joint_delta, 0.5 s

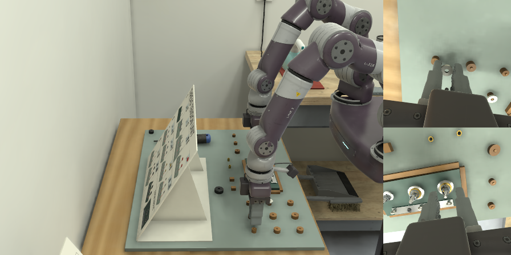R joints -22 17 35 100 0 28 21, 390 -55 82, 1 0 -100, 2 -100 0, 27. L joints 10 26 33 95 -1 25 -9, 429 257 44, 1 1 -100, 0 -100 -1, 18. Torso joints 699. Base. Camera 603 1219 781, -1 -90 -44, -100 1 0

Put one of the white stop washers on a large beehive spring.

R632547472424480497384507 L340438503554502508658494 B500500500
